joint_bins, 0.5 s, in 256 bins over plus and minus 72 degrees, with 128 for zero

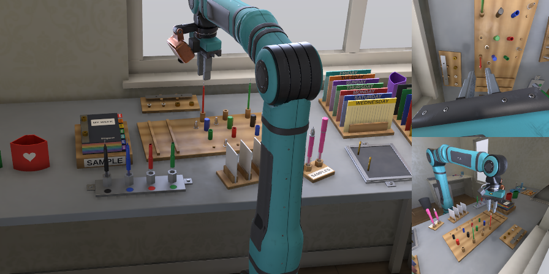R joints -28 -3 101 0 81 -100, 567 263 171, 0 0 -100, -79 -61 0, 23. Camera -1189 -23 1047, 84 13 -52, 17 -98 3

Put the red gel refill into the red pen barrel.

128 128 132 128 124 128 54
